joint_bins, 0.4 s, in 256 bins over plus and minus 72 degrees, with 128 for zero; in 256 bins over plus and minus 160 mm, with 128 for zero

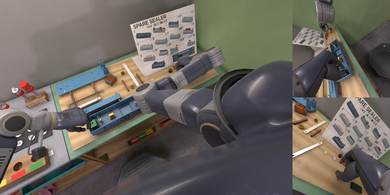R joints -7 48 87 98 -11 -94 -83, 416 -443 101, 0 0 -100, 100 -1 0, 14, tips 15 26 124, 15 67 126, 6 44 74, -10 40 66, -21 39 59. L joints 62 48 -88 109 77 -78 -47, 362 100 137, 0 0 -100, -2 100 0, 0, tips 15 -38 124, 16 -56 126, 7 -43 74, -10 -40 66, -22 -39 60. Torso joints 619. Base. Head -30 60. Camera 91 -33 683, 43 -25 -87, -50 -87 0

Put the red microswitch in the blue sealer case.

152 127 123 105 130 135 118 37 128 128 128 128 128 128 128 128 128 128 128 128 128 128 128 128 128 128 128 128 128 128 0 128 128 128 128 128 128 128 128 128 128 128 128 128 128 128 127 128 128 128 128 128
